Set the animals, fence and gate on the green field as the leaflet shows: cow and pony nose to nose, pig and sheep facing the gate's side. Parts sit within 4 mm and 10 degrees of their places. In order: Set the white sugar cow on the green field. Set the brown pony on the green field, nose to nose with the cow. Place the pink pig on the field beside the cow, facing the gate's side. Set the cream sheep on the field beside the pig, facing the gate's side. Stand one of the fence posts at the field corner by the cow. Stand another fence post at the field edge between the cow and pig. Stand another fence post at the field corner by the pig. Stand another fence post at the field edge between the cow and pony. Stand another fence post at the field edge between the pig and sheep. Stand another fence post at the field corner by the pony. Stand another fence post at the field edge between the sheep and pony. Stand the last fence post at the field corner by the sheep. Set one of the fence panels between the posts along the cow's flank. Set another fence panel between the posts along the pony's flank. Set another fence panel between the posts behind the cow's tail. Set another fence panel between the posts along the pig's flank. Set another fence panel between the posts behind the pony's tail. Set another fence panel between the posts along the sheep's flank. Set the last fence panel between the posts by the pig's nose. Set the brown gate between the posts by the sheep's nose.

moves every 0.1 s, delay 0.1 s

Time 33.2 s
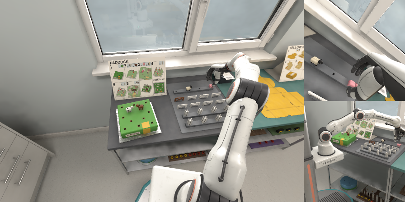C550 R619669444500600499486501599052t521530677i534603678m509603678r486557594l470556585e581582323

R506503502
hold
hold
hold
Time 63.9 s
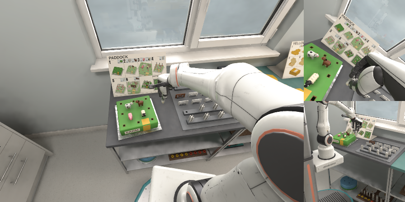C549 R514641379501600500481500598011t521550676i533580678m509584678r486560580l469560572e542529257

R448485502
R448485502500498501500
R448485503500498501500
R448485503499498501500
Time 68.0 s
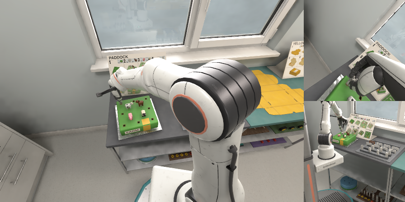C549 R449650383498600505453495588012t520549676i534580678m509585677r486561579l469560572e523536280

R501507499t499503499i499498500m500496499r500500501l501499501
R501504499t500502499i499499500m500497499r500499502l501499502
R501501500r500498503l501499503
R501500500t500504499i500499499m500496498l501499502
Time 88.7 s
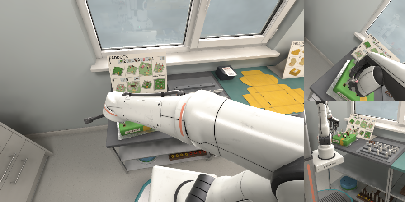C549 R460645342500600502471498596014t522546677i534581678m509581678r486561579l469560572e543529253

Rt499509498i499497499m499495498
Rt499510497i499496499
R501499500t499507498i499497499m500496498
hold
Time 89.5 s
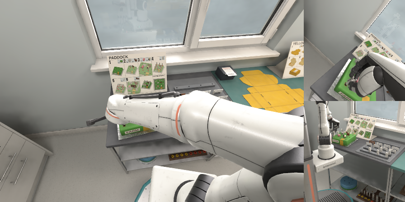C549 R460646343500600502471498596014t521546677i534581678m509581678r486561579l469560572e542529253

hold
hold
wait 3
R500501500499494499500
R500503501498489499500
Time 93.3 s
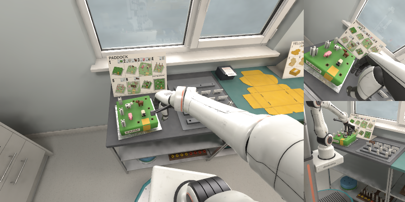C549 R519647352498600501471499596049t521531677i534601679m509602678r486558593l470556584e545531234

R555508508499504498500
R556508508499504498500
R555508508500504498500
R554507508500504498500
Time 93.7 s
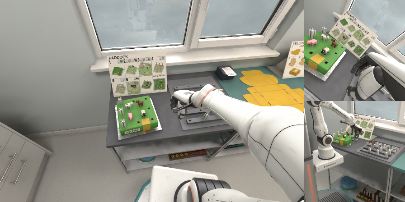C549 R539649356499600500476500597049t521531677i534601679m509602678r486557593l470556584e541530238

R554507507499504498500
R553507507499504499500
R552507507500504499500
R551508507
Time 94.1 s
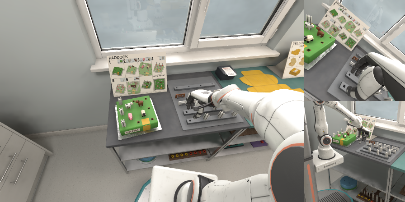C549 R563652359499600500482500598049t521531677i534601679m509602678r486557593l470556584e542529249

R548509507499502498500
R538509506
R525508503
R512505501
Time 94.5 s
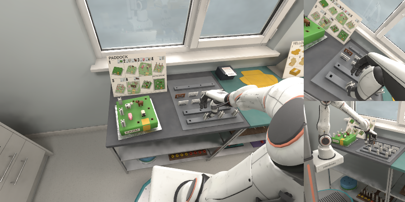C549 R583656362499600500485500599049t521531677i534601679m509602678r486557593l470556584e549530261

hold
hold
hold
hold
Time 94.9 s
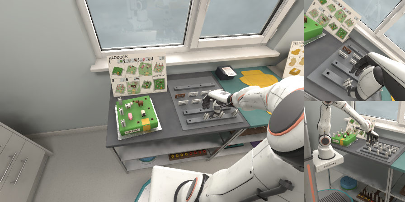C549 R586657363500600500485500599049t521531677i534601679m509602678r486557593l470556584e550530263

hold
R499500499
hold
hold
hold
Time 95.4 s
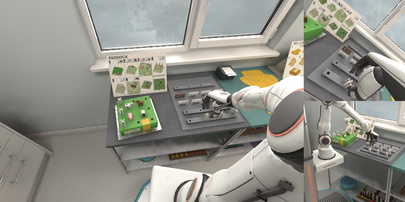C549 R586657362500600500485500599049t521531677i534601679m509602678r486557593l470556584e550530263

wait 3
R500508500t500505500i500493500m500494500
R500516501501500500500
R499519501t500505500i500493500m500494500
R500517499t500505500i500493500m500494500
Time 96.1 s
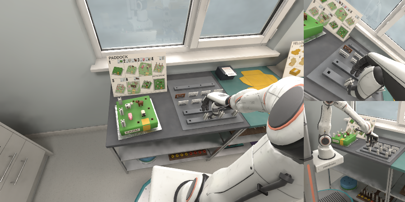C549 R586663363500600500485500599038t522536677i534594679m509596678r486557593l470556584e552531266

R500510499t500504500i500493500m500494500
Rt500504500i500493500m500494500
R500499499t500505500i500493500m500494500
Rt500505500i500493500m500494500
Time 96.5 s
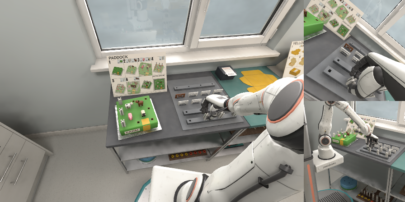C549 R586666363500600500485500599025t522541677i534586679m509588678r486557593l470556584e554531268

Rt500505500i499493499m500494499
Rt500505500i499492499m500494499
Rt499500500i500498500m500494500
Rt500503499i500498499m501500500
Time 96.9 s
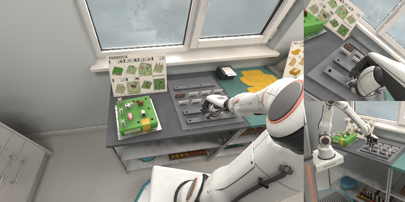C549 R586665363500600500485500599016t522544677i534580679m509583678r486557593l470556584e554531268

R500498500t500508498i499497499m500499499r500500499l500500499
R500492500t501512497i499495498m500498498r500500496l500500496
R500483500t501512497i499494498m499496498l501500496
R498472500i499495498m500495497r500500496l501501496
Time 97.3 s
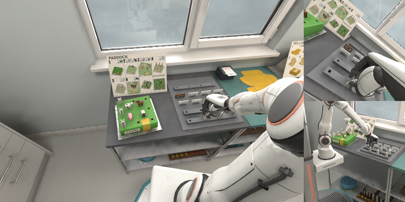C549 R586662363500600501485499599011t522548676i534578678m509583678r486557590l470556581e552531266

R493465501i499496499m500493497r500500496l501501496
R479468504500499501500r500500496
R464475508r500501496l500501497
R455483510499498500500t499508498r500501496l500501497
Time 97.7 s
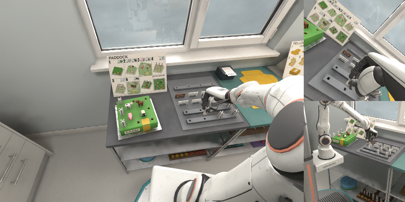C549 R577649365500600501484499599010t523548676i533576678m509582678r486557585l470557577e545529257

R451489510
R450492510500498501500r499501496l500501497
R451493510501497501500
R451493511501497501500
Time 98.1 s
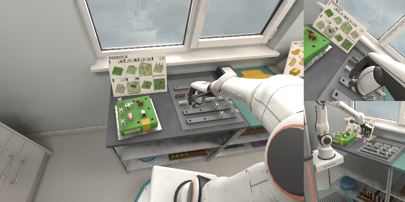C549 R558645369501600500482500598010t523548676i533576678m509582678r486558581l469558574e543529253

R451493511501497501500i499498499r500502499l500501499
R451493510501497501500
R451493510501497501500
R451493511501497502500
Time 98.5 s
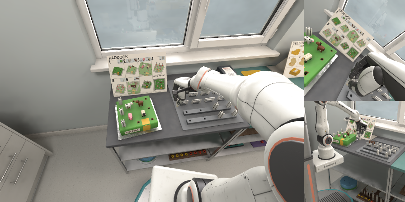C549 R537643374501600500477500597010t523548676i533576677m509582678r486560580l469559573e543529252

R450493511500497502500
R450493510500497501500
R451492510501497501500
R451492510501497502500
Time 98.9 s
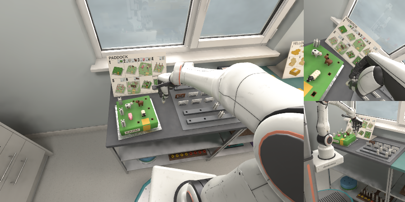C549 R515640379502600500473500596010t523548676i533576677m509582678r486560580l469559573e543529256

R451493510500497502500
R451494510500497501500
R451494510501497501500t498508498i500499500m499493497r499501499
R452495510501497501500
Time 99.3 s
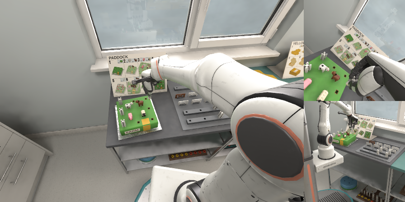C549 R493637384501600500469500595010t522548676i533576677m509582678r486560580l469559573e540530264

R453498510
R458509509501498502500
R466520507
R480524504500499501500
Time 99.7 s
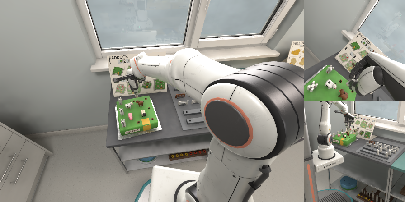C549 R473639388501600501466500594010t522549676i533576678m508582678r485561580l469559572e533532273

R493520501
R500511500
hold
R502499499501500501500
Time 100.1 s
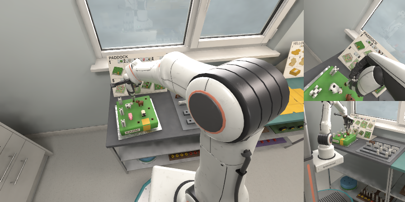C549 R469646389501600501465500594010t522549676i533576678m508582678r485561580l469559572e529534279

hold
hold
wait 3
R502499499
Rt497507498
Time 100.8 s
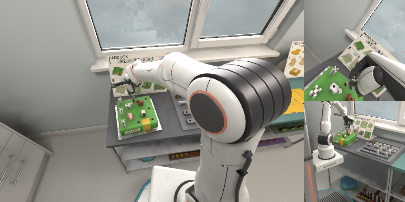C549 R470646389500600501465499594010t522549676i533576678m508582678r485561580l469559572e529534278

hold
hold
Rt498504499i500501500m500494497
hold
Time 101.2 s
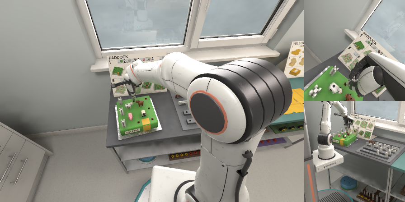C549 R470646389500600501465499594010t521548676i533576678m508582678r485561580l469559572e529534278

hold
R500500498500495500500t498505498
R499501497501490500500
R499501497501489500500
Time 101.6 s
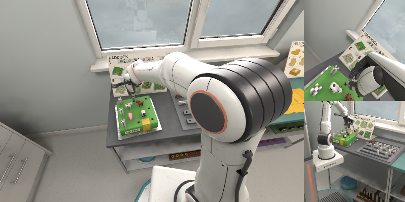C549 R469647389500600502458499591011t521547676i533577678m508582677r485561580l469559572e530534278

R499500498501490500500t498507498i500499500
R500502499501494500500t498508498i500498500m500494498
R501504499t499509498m500493497
R501505499500500501500t499507498i500500499m500494497
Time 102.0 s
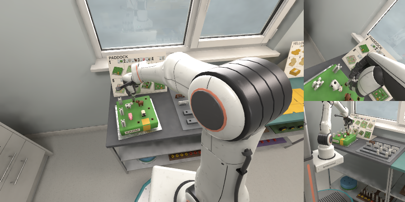C549 R469648388501600503450498586010t521548676i534576678m509582678r485561580l469559572e530535279

R501505499t498505499i500501500
R501507499
R501508499m500494498
R501507499i500499500
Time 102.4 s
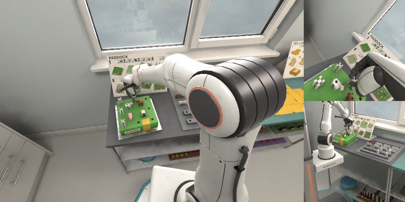C549 R469651388500600503450498586011t521547677i534577678m509582677r485561580l469559572e529535280

R501504499
R501502499
hold
hold
